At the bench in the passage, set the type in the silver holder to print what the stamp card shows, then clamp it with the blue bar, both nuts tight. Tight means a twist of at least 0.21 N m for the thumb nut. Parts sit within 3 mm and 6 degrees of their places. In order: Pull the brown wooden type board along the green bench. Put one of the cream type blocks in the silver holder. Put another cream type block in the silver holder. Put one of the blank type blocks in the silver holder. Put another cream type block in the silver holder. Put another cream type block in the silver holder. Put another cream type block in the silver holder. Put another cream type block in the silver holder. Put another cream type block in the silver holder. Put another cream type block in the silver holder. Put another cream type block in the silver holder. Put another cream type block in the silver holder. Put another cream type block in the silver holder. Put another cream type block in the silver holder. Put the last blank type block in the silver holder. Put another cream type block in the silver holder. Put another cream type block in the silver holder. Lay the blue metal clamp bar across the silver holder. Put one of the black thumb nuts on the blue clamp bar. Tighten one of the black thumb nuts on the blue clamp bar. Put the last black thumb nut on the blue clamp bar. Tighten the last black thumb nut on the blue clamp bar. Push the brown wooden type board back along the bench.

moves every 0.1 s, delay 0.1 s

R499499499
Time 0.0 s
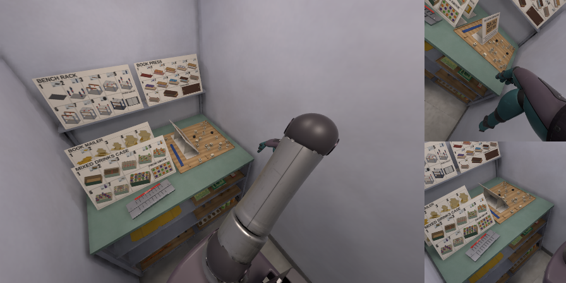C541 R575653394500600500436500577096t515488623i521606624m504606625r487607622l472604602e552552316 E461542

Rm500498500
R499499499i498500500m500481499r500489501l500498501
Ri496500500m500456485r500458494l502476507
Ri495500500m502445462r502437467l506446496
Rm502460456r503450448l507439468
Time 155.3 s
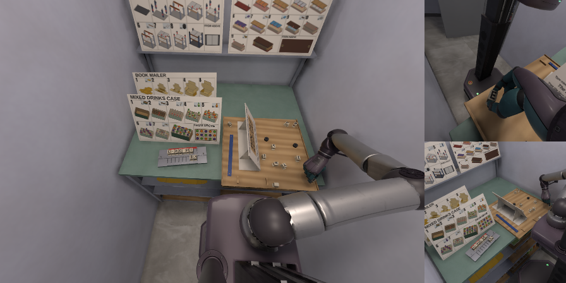C557 R628691318517594470414500449008t515531624i515564625m506544564r490541558l479540552e623596279 E503557

R499499500
Rt502518494r500501499l500501499
hold
R498499499
R494497498500498500500
R488494498500496499500
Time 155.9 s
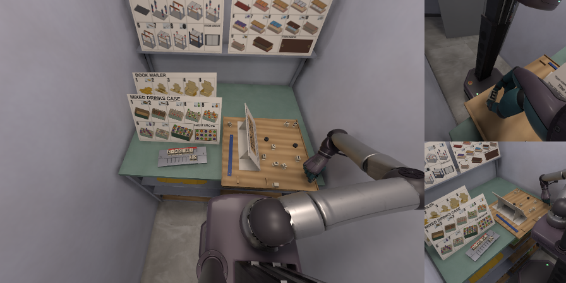C557 R627690318517594470414500449009t515531624i515564625m506545563r490542556l478542551e623596279 E503557

R476489497500493499500e498488496
R462484496500491498500e496482497
R447479495499490498500e494476498
R435475495499490497500e491471503
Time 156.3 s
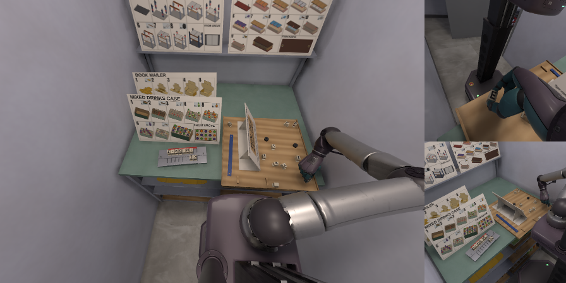C557 R618686317521594472419501442009t515531624i515564625m506545563r490542556l478542551e622592278 E503557

R428474495499490497500e489472508
R425474495499490497500e488474513
R424475495499490497500e486477519
R424476495499490497500e485481526
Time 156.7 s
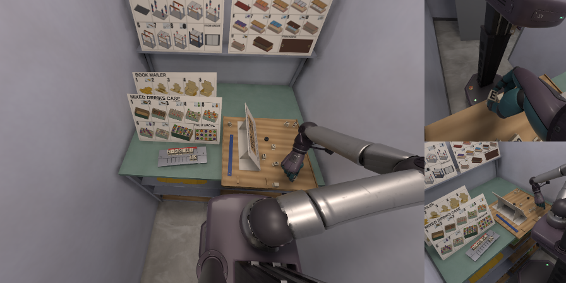C557 R594678315529592474427503432009t515531624i515564625m506545563r490542556l478542551e618582280 E503557

R423479497500489497500e483485533
R422482498500488498500e481491541
R421486500500487498500
R421490501500485499500
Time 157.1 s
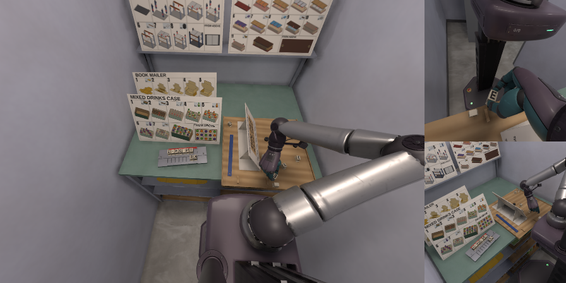C557 R568670315536591478438506422009t515531624i515564625m506545563r490542556l478542551e612576291 E503557

R421495504501484499500
R421499507502483499500e454511569
R422504511502482500500e446517570
R423508514502482500500e438522568
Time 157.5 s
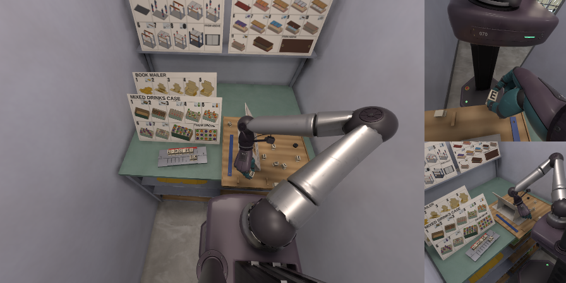C557 R541669316541590487454508411009t515531624i515564625m506545563r490542556l478542551e599576313 E503557

R426512519502482500500e432524562
R427515521502483501500e429525553
R430517525502485501500e427527544
R431518528502486501500e428526535
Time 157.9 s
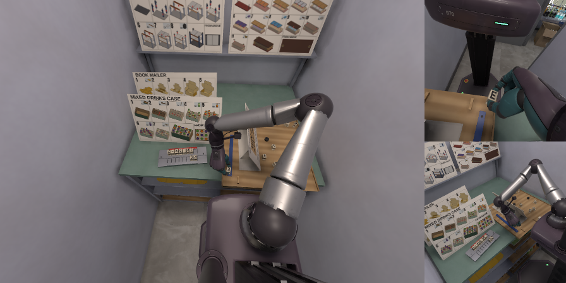C557 R515673323543590498475510404009t515531624i515564625m506545563r490542556l478542551e576585335 E503557

R433519531502487501500e427529528
R434520532502488501500
R436520534502488502500
R438519534502489502500
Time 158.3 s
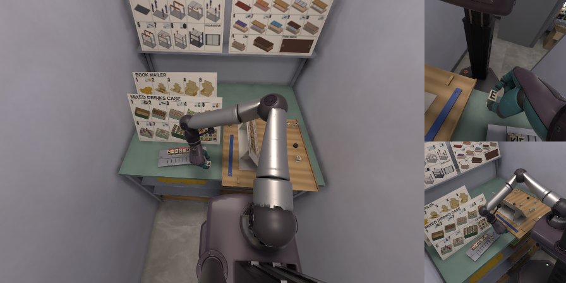C557 R491680335542590506490511401009t515531624i515564625m506545563r490542556l478542551e551594346 E503557

R443518533502490502500e436526502
R450516530502491501500e441526498
R460514525501492501500
R469510520501493501500
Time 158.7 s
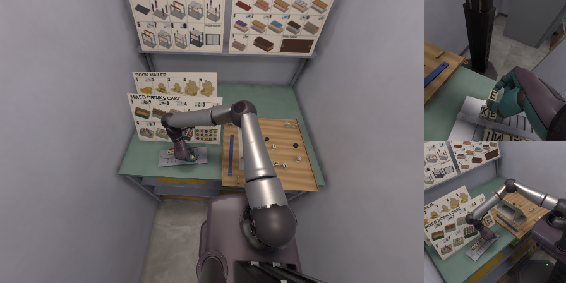C557 R471687346540591512501512401009t515531624i515564625m506545563r490542556l478542551e528604347 E503557

R479507514501494501500
R487504508501495501500
R495502504501496500500
hold
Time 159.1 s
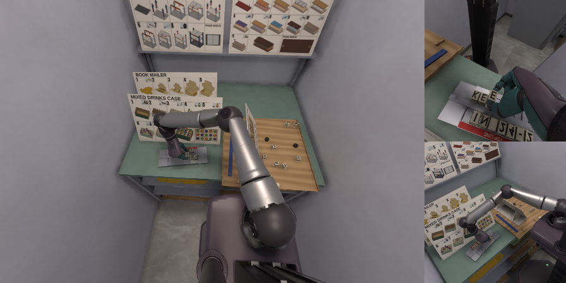C557 R463690351538591515508513401009t515531624i515564625m506545563r490542556l478542551e516608345 E503557

hold
R501499499
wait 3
R502499499
hold
hold
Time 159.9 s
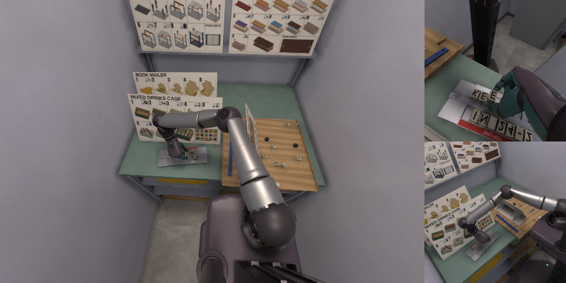C557 R463690351539591516510513401009t515531624i515564625m506545563r490542556l478542551e515608345 E503557

R502499499
hold
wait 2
R500507498500498501500
R500514496499496501500
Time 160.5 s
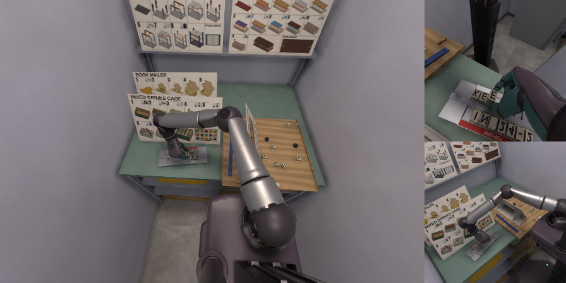C557 R463690351538591516510513401009t515531624i515564625m506545563r490542556l478542551e515608345 E503557

R500518496
R501516497
R501511499500499500500
R501508499t501519494r500501500
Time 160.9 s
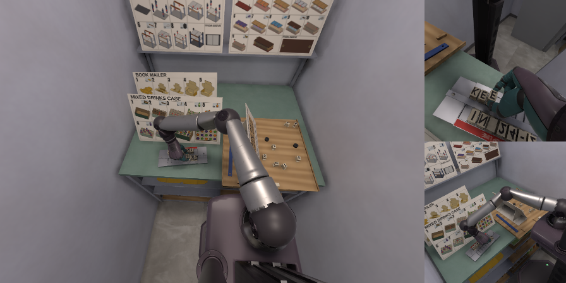C557 R463695351537591516513512402009t515531624i515564625m506545563r490542556l478542551e514611345 E503557

R500505499
R500504499
R501503498
R502502497
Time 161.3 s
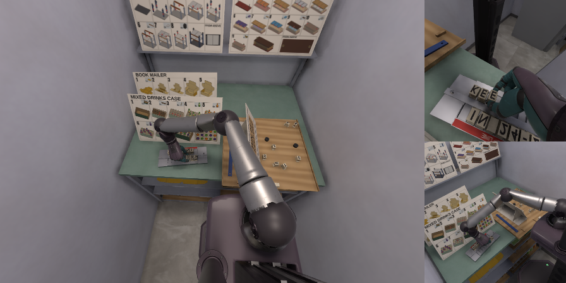C557 R463698351537591517513512402009t514531624i515564625m506545563r490543556l478542551e513613345 E503557

R502501498498500500500
R501501499494500500500
R500502501491500499500
R500503502490500499500
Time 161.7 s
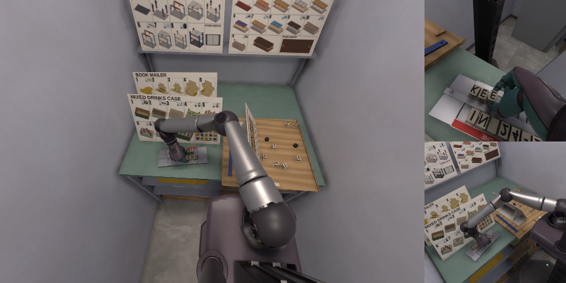C557 R463699351537592515513510401009t514531624i515564625m506545563r490543556l478542551e513614344 E503557

R501502501492500499500
R501501501495500500500
R501500500497500500500
hold
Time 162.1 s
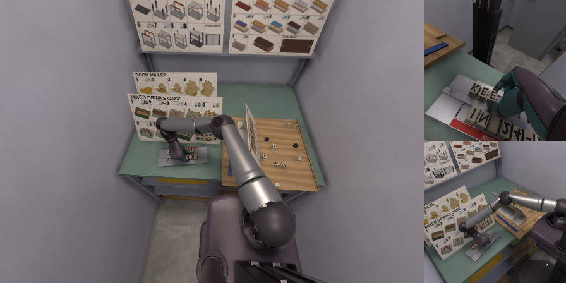C557 R463700351538592505513500401009t515531624i515564625m506545563r490543556l478542551e510618343 E503557

hold
hold
Rt500510498i501491498
Rt499500500i500499500
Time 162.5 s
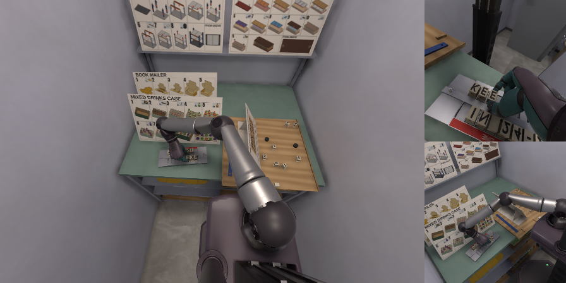C557 R463700351538592504513499401009t515531624i515564625m506545563r490543556l478542551e509619343 E503557

Rt500498500i500502500
Rt500496500i500504500
hold
Ri500502500
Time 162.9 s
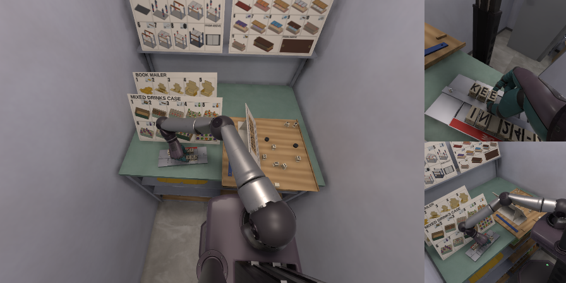C557 R463700351538592504513499401014t514527624i515567626m506545563r490543556l478542551e509619343 E503557

Rm500499505r500498503l500498504
Rm500498507r500497504l500499503
R501496499m500498508r500498506l501498506
R501491499t501499500m500501504l501500503
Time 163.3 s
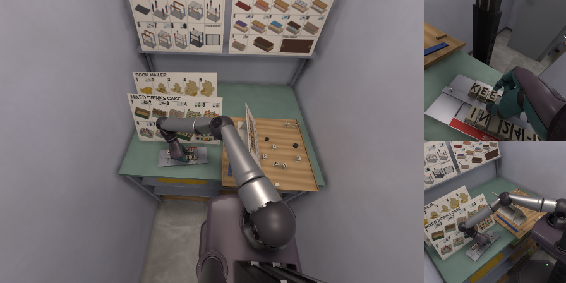C557 R463700351538592504513499401015t514526624i515569626m506543568r490540559l478541554e509619343 E503557

R503479500500502500500t501497500i500502500m500501504l500500503e508492503
R505465501500505500500m500500502r500500502l500500502
R514453504500512502500t500498500m500500502r500500502
R527445509500520503500m500500502r500500502
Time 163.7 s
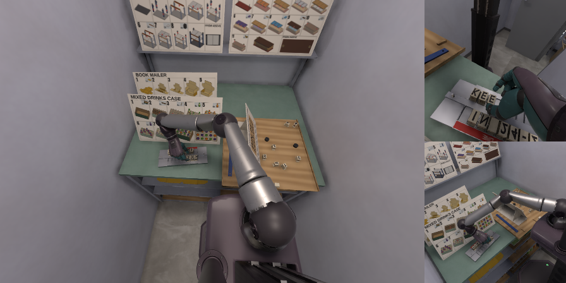C557 R464692352538592503510499401019t515524624i515571626m506543573r490540564l478540558e512616344 E503557

R542444515501527505500r500500502l500500501
R554447519501530507500e585467506
R561453521502530507500e589470498
R565458522502531508500l501499501e591475489
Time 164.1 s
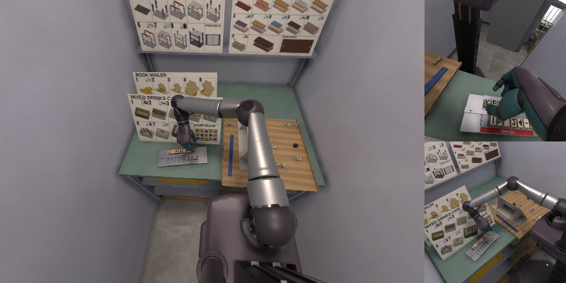C557 R477673357531595493479500402019t515523624i515571626m506543574r490540566l478540559e534603348 E503557

R566462523503531508500e586476481
R568466524503532508500e582479474
R570469524504532507500e577480467
R571472524505533506500e571481462
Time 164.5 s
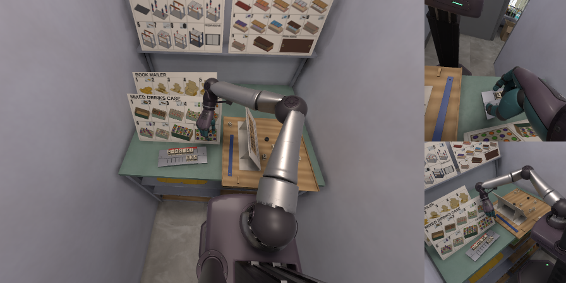C557 R500660365518597487444499417019t515523624i515571626m506543574r490540566l479539560e565594343 E503557

R571476524506534505500e566485458
R570479524507535505500e559488456
R570484524507535505500e552490455
R571488525508535504500e546493455
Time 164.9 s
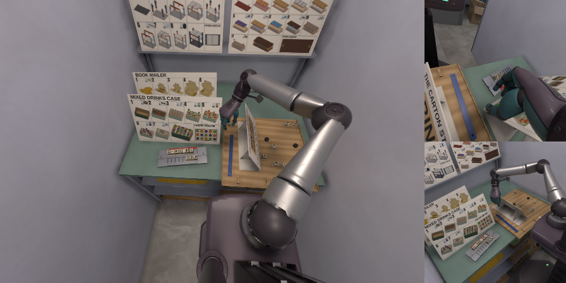C557 R524652375506599489415500447019t515523624i515571626m506543574r490540566l479539560e589588329 E503557

R571494525508535503500e540496456
R571500526508535502500e534499459
R571506526509533501500e529502463
R570512526509531500500e524506468
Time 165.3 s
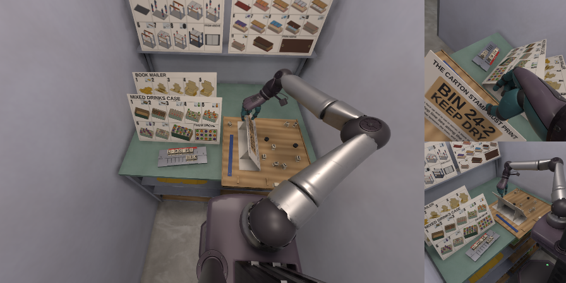C557 R548650385499600497401499487019t515523624i515571626m506543574r490540566l479539560e604586313 E503557

R569518526509528499500e520511474
R568524526509525498500
R566529526509522498500
R564532526510519497500
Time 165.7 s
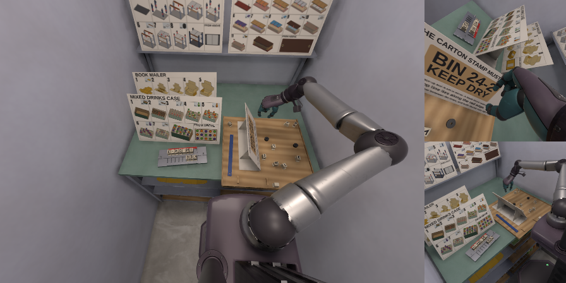C557 R573657395501600508402499521019t515523624i515571626m506543574r490540566l479539560e612589303 E503557

R563535525509517496500
R562537525509515496500
R561539525509514495500
R559541525509513495500e502538508
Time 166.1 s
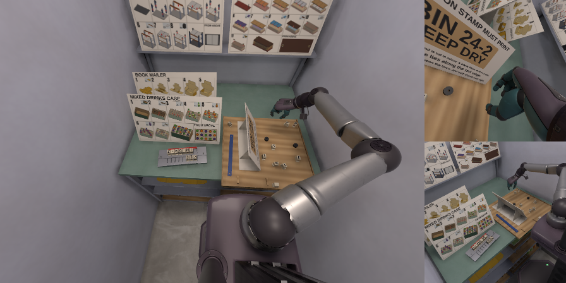C557 R595669405507598518409499541019t515523624i515571626m506543574r490540566l479539560e615597302 E503557

R555539523508512495500
R549537521507510495500
R541533517506509495500
R533527514505508496500
